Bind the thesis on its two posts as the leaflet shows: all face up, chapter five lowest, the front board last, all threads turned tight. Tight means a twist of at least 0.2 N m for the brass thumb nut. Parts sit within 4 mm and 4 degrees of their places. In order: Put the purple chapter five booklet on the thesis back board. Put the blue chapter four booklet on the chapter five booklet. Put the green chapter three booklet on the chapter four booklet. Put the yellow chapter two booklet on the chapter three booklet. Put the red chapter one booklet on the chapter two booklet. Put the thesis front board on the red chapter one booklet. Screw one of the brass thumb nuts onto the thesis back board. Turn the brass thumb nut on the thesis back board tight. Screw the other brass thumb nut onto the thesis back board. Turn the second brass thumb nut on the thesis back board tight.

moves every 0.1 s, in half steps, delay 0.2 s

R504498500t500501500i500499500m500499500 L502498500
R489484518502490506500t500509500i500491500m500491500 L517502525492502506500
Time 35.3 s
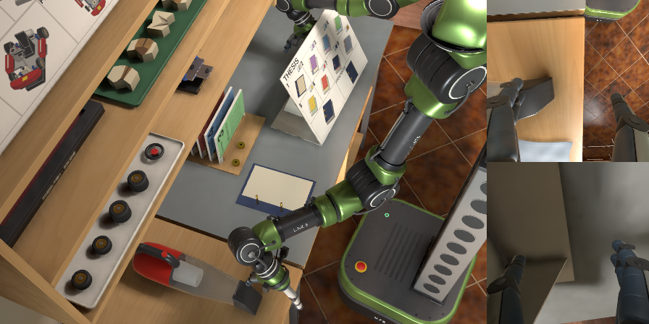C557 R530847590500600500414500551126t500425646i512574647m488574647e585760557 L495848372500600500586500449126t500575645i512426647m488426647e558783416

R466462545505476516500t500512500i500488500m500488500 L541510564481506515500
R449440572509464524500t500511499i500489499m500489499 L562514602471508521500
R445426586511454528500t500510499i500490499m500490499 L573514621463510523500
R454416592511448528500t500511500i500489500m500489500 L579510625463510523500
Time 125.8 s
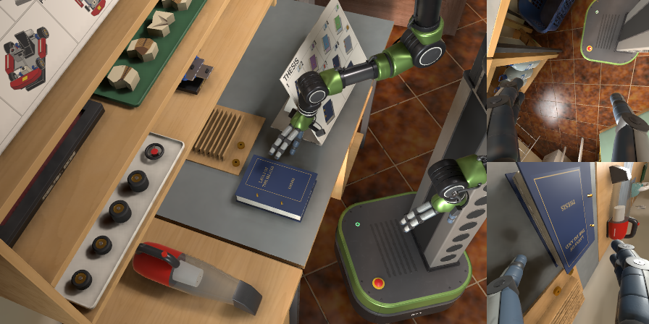C557 R505847485452568445470428438120t500431646i512568647m488568647e607787532 L604841417473596494594528521126t500575645i512426647m488426647e684760434

R419492516552392522500t500511500i500489500m500489500
R420498522550388521500t500512500i500488500m500488500
R420504522550388521500t500512500i500488500m500488500
R418508520550386521500t500512496i500488497m500488497
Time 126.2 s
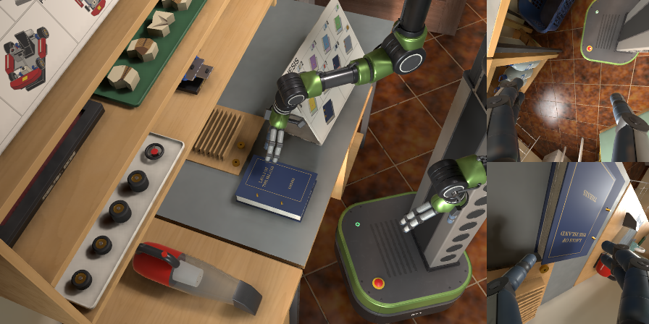C557 R492846486477580444526450417091t500446646i512554647m488554647e591788527 L604841417473596494594528521126t500575645i512426647m488426647e684760434

R419506516550388521500t500512491i500488492m500488492
R418506515552388519500t500514484i500487486m500487486
R420510512553388518500t500512487i500488487m500488487
R426520511554390516500t500511493i500489492m500489492
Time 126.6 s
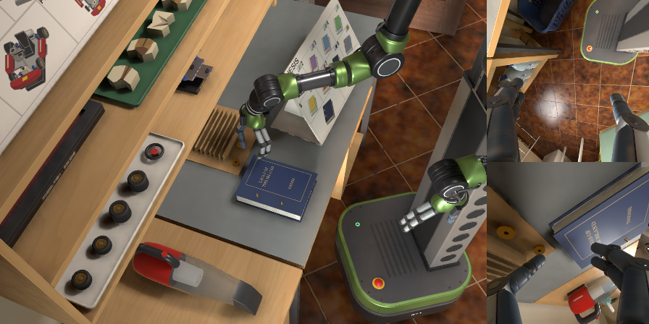C557 R478847489499592462579477443057t500462637i512537639m488537639e576785523 L604841417473596494594528521126t500575645i512426647m488426647e684760434

R446548505553392518500t500504498i500497499m500497499
R467570499547400521500t500503499i500500499m500500499
R487562497533430517500t500504499i500497499m500497499
Rt500510496i500491497m500491497
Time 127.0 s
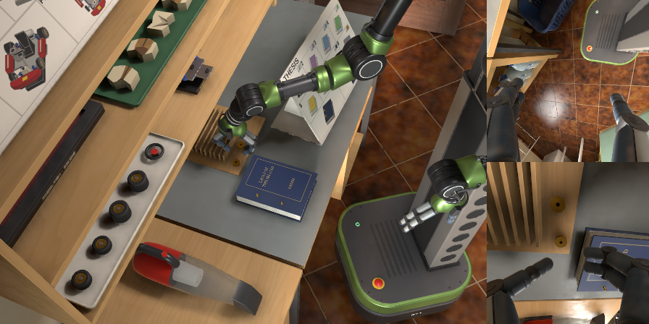C557 R468854490504600492600496497040t500472629i512529632m488529632e564782519 L604841417473596494594528521126t500575645i512426647m488426647e684760434

R500512500t500502499i500497499m500497499
Rt500497501
Ri500502501m500502501
R503500500500500500500
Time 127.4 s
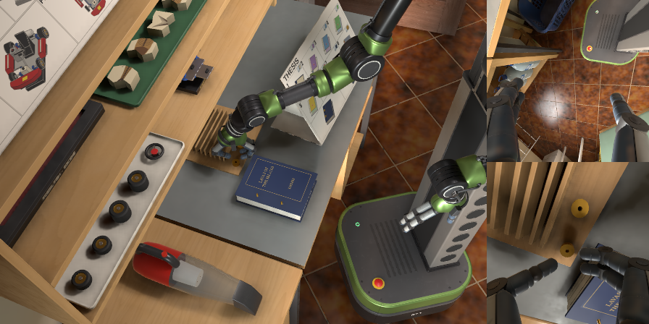C557 R467859490500600500599500513032t500476628i512525630m488524630e564781518 L604841417473596494594528521126t500575645i512426647m488426647e684760434

hold
hold
R502498501
hold
R502498501
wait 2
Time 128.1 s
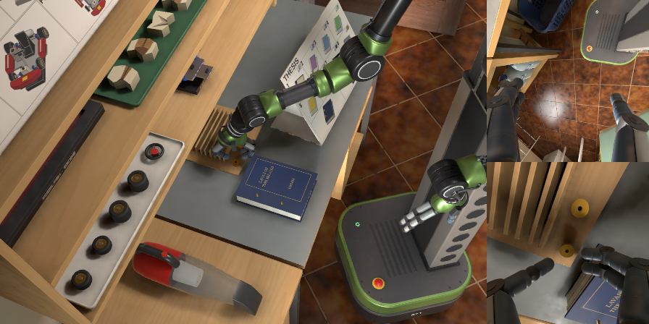C557 R467859490500600500599500513036t500473629i512526630m488526630e564781518 L604841417473596494594528521126t500575645i512426647m488426647e684760434

hold
R504498501
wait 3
R500522500
R500542497
R500550497
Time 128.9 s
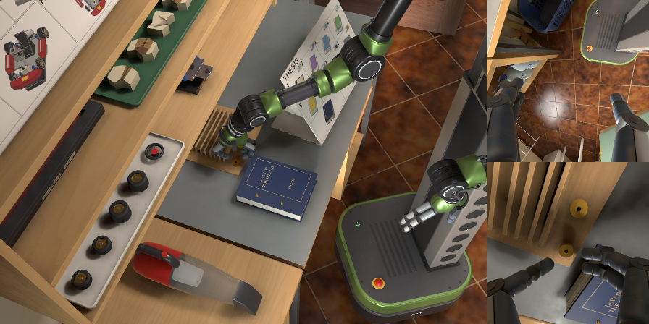C557 R467860490500600500599500513036t500473629i512526630m488526630e564781518 L604841417473596494594528521126t500575645i512426647m488426647e684760434

R501544498
R503536500
R506528499m500503501
R508520499
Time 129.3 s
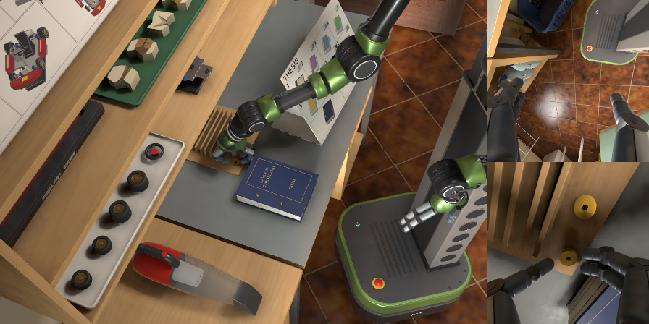C557 R466867490501600500599499513035t500473629i512526630m488524630e560780517 L604841417473596494594528521126t500575645i512426647m488426647e683760434

R511514499
Rm500503501
hold
hold
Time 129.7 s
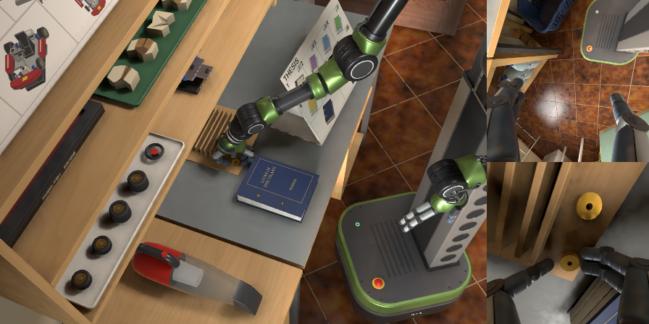C557 R466869490501600500599499513035t500473629i512526630m488525631e559779516 L604841417473596494594528521126t500575645i512426647m488426647e683760434

Rt500504500i500496500m500497500
Ri500495500m500495500
Rt500505500i500495500m500495500
Rt500504500i500495500m500495500
Rt500504501i500495500m500495500
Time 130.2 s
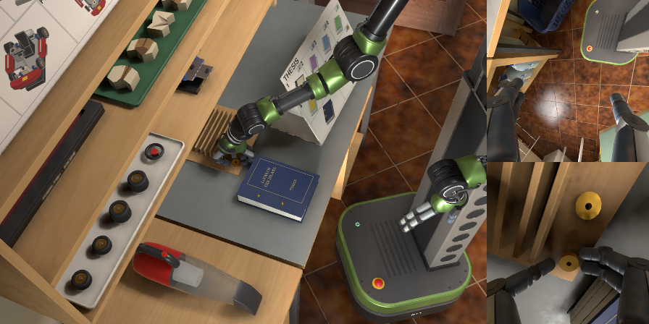C557 R467869490501600500599499513029t500476629i512522630m488522631e559779516 L604841417473596494594528521126t500575645i512426647m488426647e684760434

Rt500504501i500495500m500495500
Rt500504500i500495500m500495500
Rt500505500i500495500m500495500
R504504501t500503499i500498499m500497499
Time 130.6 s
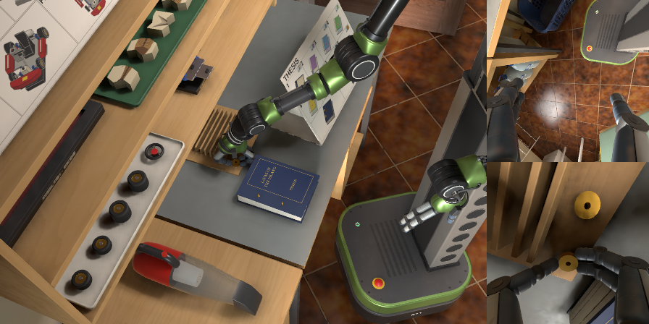C557 R467869490500600500599500513019t500481629i512517631m488517631e560780517 L604841417473596494594528521126t500575645i512426647m488426647e684760434

Rt500511494i500493496m500492496
Rt500517488i500487492m500487492
Rt500519486i500485491m500485491
R504500501t500518488i500484492m500484491
